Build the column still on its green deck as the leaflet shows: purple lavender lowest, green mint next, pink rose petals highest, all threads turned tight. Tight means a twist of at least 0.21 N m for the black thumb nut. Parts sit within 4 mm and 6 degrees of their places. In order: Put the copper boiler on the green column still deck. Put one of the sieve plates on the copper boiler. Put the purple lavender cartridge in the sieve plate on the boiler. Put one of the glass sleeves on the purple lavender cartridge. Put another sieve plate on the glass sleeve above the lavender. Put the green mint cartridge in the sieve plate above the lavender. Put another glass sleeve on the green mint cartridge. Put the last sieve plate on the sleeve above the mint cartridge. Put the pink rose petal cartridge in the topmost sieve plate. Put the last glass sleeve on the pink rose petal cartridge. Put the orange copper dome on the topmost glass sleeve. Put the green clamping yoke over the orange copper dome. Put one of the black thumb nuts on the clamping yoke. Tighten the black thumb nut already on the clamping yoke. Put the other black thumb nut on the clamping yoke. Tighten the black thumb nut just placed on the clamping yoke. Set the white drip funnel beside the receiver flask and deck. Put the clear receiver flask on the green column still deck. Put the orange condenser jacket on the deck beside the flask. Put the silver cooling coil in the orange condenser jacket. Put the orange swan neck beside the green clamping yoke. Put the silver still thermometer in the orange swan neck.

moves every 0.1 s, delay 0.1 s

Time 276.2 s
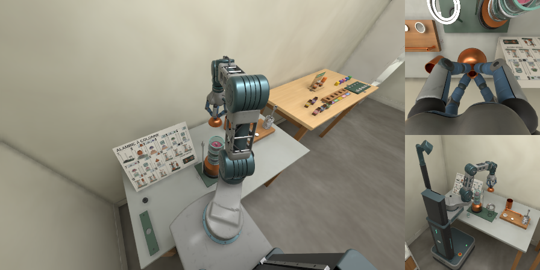C548 R520625402500600501403500525016t500482655i518500656m500517656r482500656e530550332

R495468460
R497476455499499500500
R499483452
R501490450
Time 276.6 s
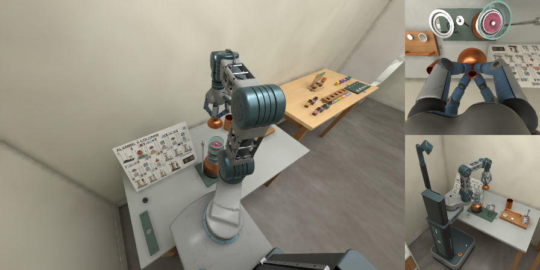C548 R518612382500600501403500525016t500482655i518500656m500517656r482500656e533549310

R502495449
R502500453
R502504460
R502508472
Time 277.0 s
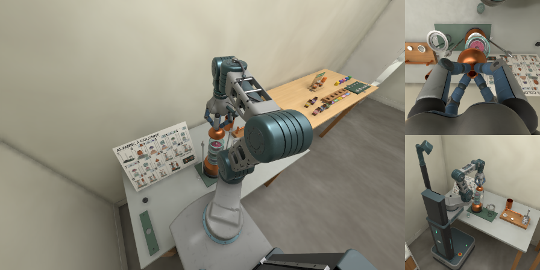C548 R519612362500600501403500525016t500482655i518500656m500517656r482500656e539553292

R501510485
R500509494
hold
hold
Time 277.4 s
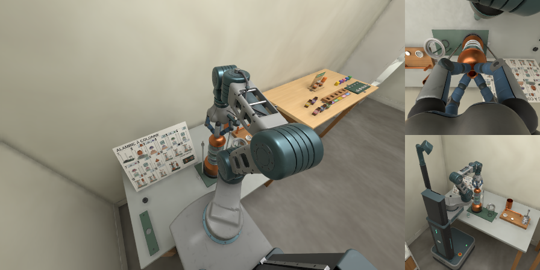C548 R519616358500600500403500525016t500482655i518500656m500517656r482500656e541555289

hold
R500501500
R500503501
R499504501
R499504501
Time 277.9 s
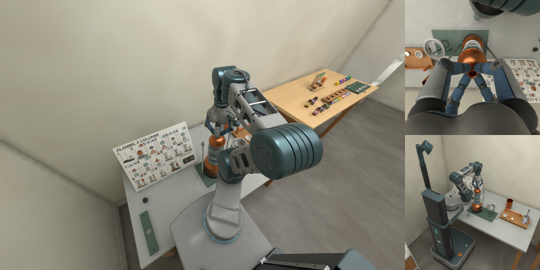C548 R519617358500600500403500525016t500482655i518500656m500517656r482500656e540555289

R500504500
R500504500
R500504500
R500505500
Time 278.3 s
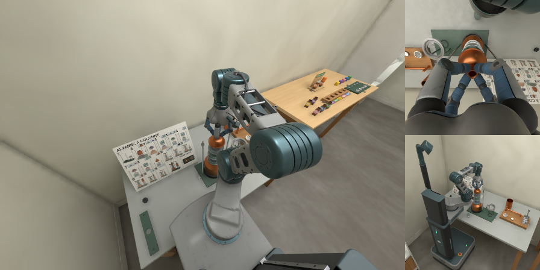C548 R519618358500600500403500525016t500482655i517500656m500517656r482500656e540555289

R500499500
hold
Ri460501468m500460469
hold
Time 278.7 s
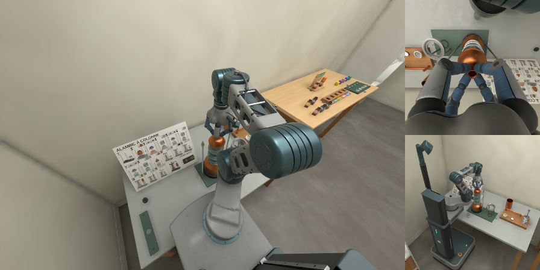C548 R519618358500600500403500525016t500482655i517500656m500517656r482500656e540555289

R500500500
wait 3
R500501500
hold
Rt500523486i460501468r539501469
R500502500
R500501500
R500500500
R501500500
R500499499
R499498499
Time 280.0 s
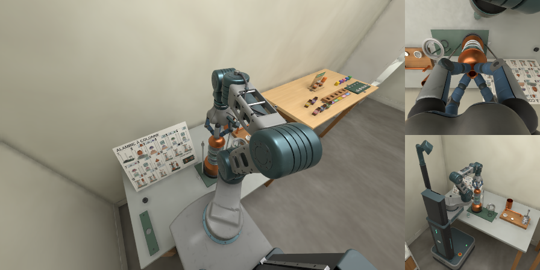C548 R519618358500600500403500525016t500482655i517500656m500517656r482500656e540555289

R498499500
R499501500
R500502500
R500502500
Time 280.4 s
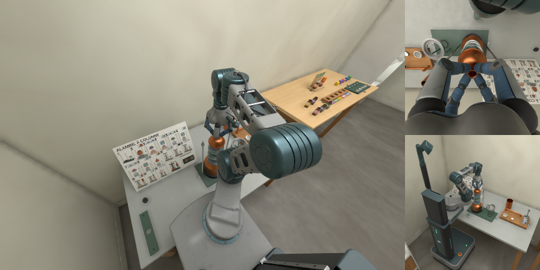C548 R519618358500600500403500525016t500482655i517500656m500517656r482500656e540555289

hold
R501501500
R500500501
R500500502
hold
R501498501
